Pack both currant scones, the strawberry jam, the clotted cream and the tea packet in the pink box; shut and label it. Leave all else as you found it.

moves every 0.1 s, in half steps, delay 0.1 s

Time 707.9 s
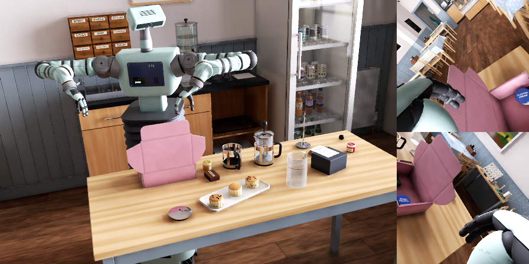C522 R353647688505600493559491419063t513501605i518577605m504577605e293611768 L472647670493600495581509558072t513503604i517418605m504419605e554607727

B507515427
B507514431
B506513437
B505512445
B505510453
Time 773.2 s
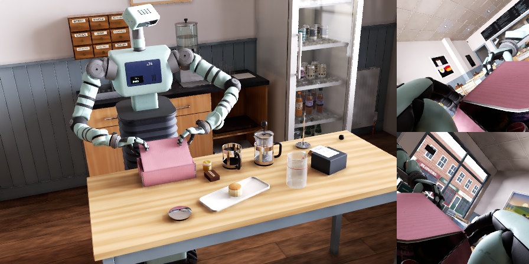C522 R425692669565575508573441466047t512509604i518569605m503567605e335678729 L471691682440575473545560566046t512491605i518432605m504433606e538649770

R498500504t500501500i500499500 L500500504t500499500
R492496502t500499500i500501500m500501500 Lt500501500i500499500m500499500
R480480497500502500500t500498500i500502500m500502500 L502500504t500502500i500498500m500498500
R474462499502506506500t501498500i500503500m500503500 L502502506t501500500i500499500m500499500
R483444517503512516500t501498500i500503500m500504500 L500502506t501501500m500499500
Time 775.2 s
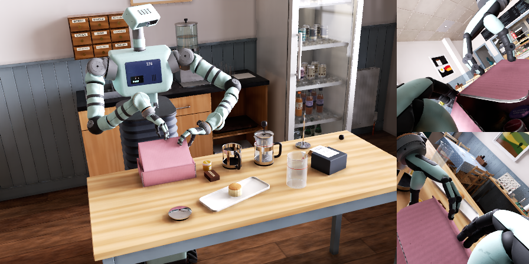C522 R448683686514599497565489425044t513511604i518568605m503568605e361676718 L472693683440575473545560566057t512494605i517424605m504425605e538650771

Lt501494500i500505500
R498498502 Lt501497500i500503500
Ri500499500 Li500503500
Lt501499500m500501500
L496496502t501499500i500502500
hold
Lt501500500i500501500
hold
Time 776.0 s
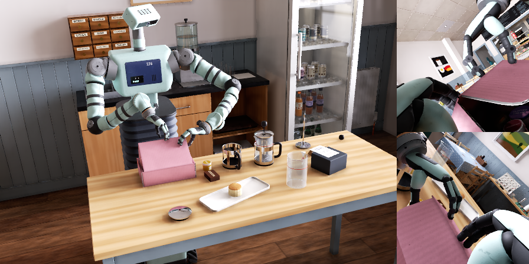C522 R448683686514599497566488425044t513511604i518567605m503568605e361676718 L472693683440575473545560566054t513494605i517425605m504428605e538650771

hold
hold
R498500494
R501502488498498498500i500500501
R501506488 Lm500499500
R498508490498498498500 L498496500i500501500
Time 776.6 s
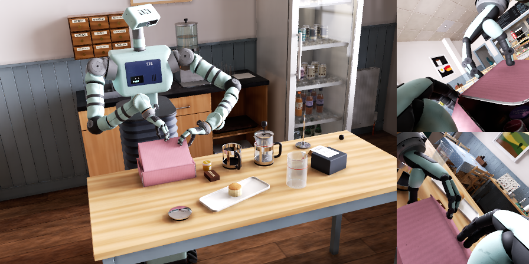C522 R448683684515599496566487426044t513511604i518568606m503568605e361675717 L472693683440575473545560566055t513494605i517425605m504428605e538650771

R498506496i500500499 L510486500502498500500t501500500m500500501
L520476501504494500500t500501500i500499500m500499500
L522482505512486501500m500498500
L520492507518476501500t500502500i501500500
L518498509520474501500i500501500
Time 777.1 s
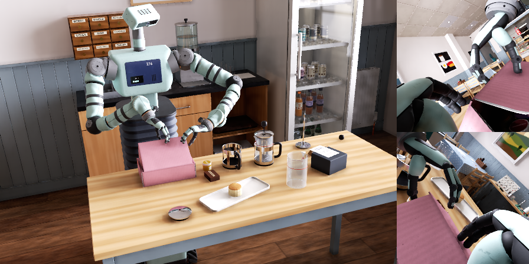C522 R448685683515599496566487427044t513511604i518568605m503568605e360675717 L477690684442577473539555574057t513495605i517425605m504427605e542644773

Ri500499500 L516498509522474501500
L514500509522472501500
Rt499501500 L512502509522472501500
L508504506522474501500
L506506504522474501500
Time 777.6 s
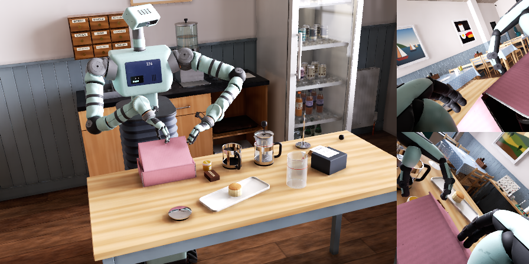C522 R448685683515599496566487426044t513511604i518568605m503568605e360675717 L482691686448582475514537592058t513496605i517425605m504426605e545632772

L502506502522474501500
Ri500499501 L500508502522474501500
L496508502522474501500e494466464
L494510500522472501500e490470459
L494510498524472499500e488480463
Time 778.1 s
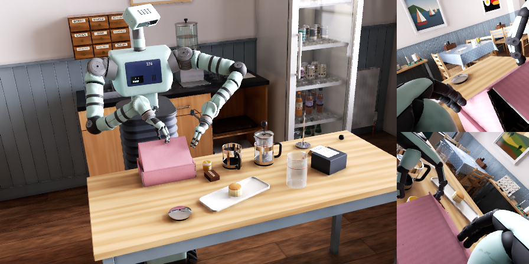C522 R448685683515599496566487426044t513511604i518568606m503568605e360675717 L482694686452585479491519598058t513496605i517425605m504426605e544624763

L494510500524474499500e486486465
L492510500522476501500e486488467
Ri501499499 L490512500518478501500e485494469
L484518497512486499500
L478524497506494498500
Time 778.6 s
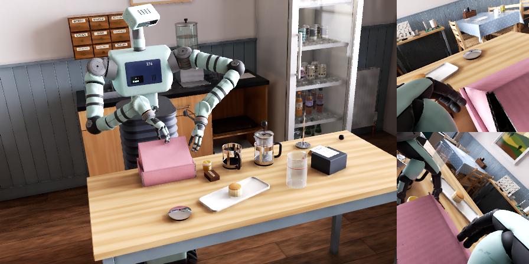C522 R448685683515599496566487426044t512511604i518567605m503568605e360675717 L481698685455588486468499595058t513496605i517425605m504426605e540622755

R498498502i500499500 L482524497
L490518500
L494508502
Rt500501500i499499500 L498502502
Lt499500500
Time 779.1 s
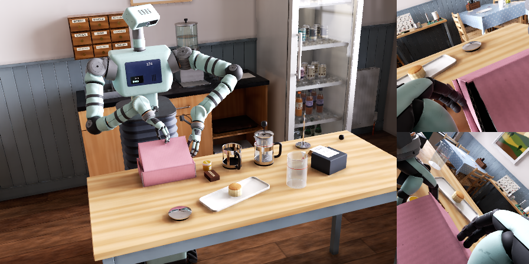C522 R448685683515599496566487426044t512511604i518568605m503568605e360675717 L478703685456589487467497594058t514496605i517425605m504426605e539626753

hold
Lt498500500
hold
R498500500496500496500
R498506498487498487500 L498502502498500500500i501500500
R498512496481496483500 Lt497500500
R498514494481496483500t501501500
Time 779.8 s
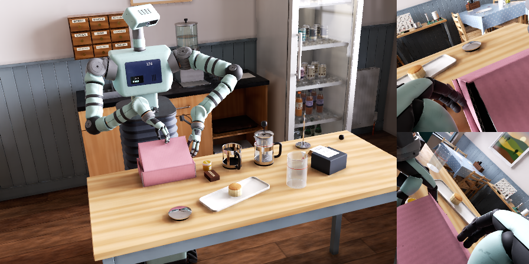C522 R449686682523597488566476429044t512511604i517567605m503568605e356677720 L478703685455588487467497594058t514496605i518426605m504426605e539626753

R500516492483498485500
R501520488488498489500t500501500i500501500
R500520492488498489500
R496522500485496487500t499502500 Li499500500
R496518506486496489500t498503500 Lt496500500
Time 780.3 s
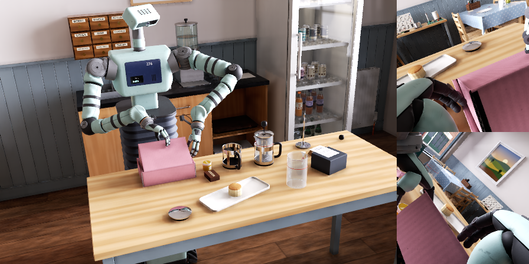C522 R449691681534591476564459435046t514509604i517568605m503568605e349679724 L478703685455588487467497594058t514496605i518426605m504426605e538626753

R496510504
hold
Rt497503500i501499500 Li501500500
hold
R498506498496498498500i501498500 L498502502
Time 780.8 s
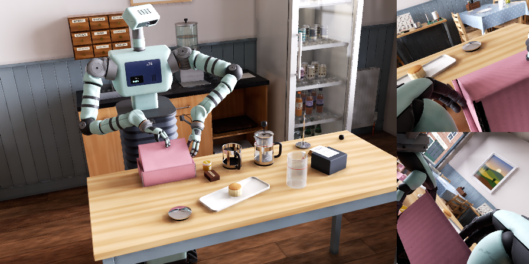C522 R449692681537589474564456437045t514510605i518568605m503568605e348679726 L478703685455588487467497594058t513496605i518425605m504426605e538626753

R498514502492496494500t497504500 Lt496500499
R496520506488496489500
R494524508485494487500t497504500
R494522510486494489500
R496518510494496494500t496503500i499498501
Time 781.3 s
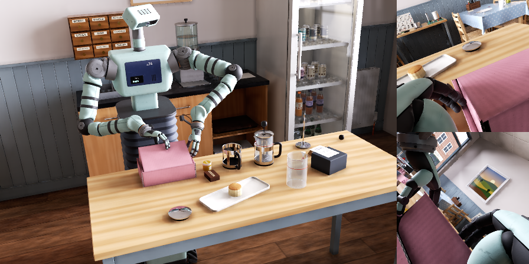C522 R448697683545583467562444444044t513512605i518569605m503568605e344681732 L478703685455588487467497594058t513496604i518425605m504426605e538626753

R498512508502500502500
R500504504512504511500t497502499
R502498502519508517500i500496500 L504490502
R502496502521508519500t500506499i500500499 L514470507t497500500
R502496502521508519500t501509499i500499499m500497499e527492473 L520452511t501500501
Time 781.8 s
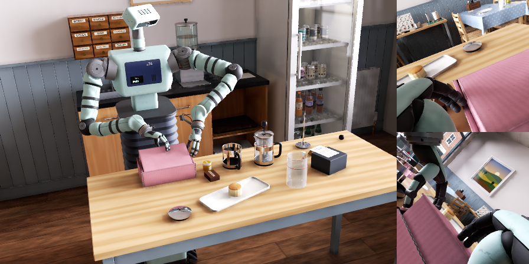C522 R448698684536590476564458436044t512512604i517569606m503569605e347681730 L479701685456589486467498594058t510496604i518425605m504426605e540624755

R500498502521508519500t502507500 L519444515t503500501
R500500504523506519500t501506500i500497500m500495500 L515442517
R500506506523504519500t500505500 L511442517
R498512506521500519500 L507456512e507460512
R498514504519498517500t499501500m500495500 L504480506
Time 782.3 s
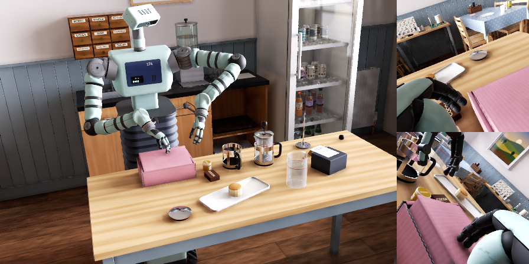C522 R448700685518598494566484427035t513519604i517566605m503568605e355680725 L484687689456588486467498594058t512496605i518425605m504426605e544612760

R498518502513498513500m500495500
R500518502506500506500t500494500m500500499
R498514502t500492500i500502500m500502500
Rm500503500
hold
